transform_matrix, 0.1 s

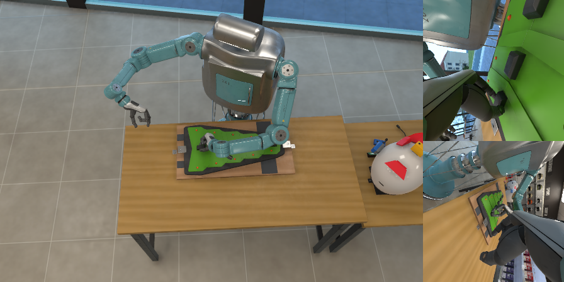R 468 -371 1002, 51 26 -82, -40 91 4, 29, tips 15 17 125, 15 78 125, 6 44 74. L 426 -69 898, 23 -55 -80, 92 40 -1, 10, tips 16 -28 124, 16 -61 126, 6 -45 63. Base. Camera 1225 349 2601, -44 -20 -88, -37 93 -2
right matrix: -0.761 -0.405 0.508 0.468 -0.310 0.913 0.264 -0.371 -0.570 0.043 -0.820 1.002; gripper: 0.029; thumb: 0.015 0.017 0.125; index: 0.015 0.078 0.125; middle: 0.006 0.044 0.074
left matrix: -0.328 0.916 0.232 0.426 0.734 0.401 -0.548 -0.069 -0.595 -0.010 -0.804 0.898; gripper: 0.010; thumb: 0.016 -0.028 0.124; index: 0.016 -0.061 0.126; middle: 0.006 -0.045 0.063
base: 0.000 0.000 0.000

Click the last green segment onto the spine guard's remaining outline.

right matrix: -0.761 -0.405 0.507 0.468 -0.310 0.913 0.264 -0.371 -0.570 0.043 -0.820 1.002; thumb: 0.015 0.016 0.125
left matrix: -0.328 0.915 0.234 0.426 0.732 0.403 -0.549 -0.069 -0.597 -0.008 -0.802 0.897; gripper: 0.000; thumb: 0.016 -0.030 0.124; index: 0.017 -0.059 0.125
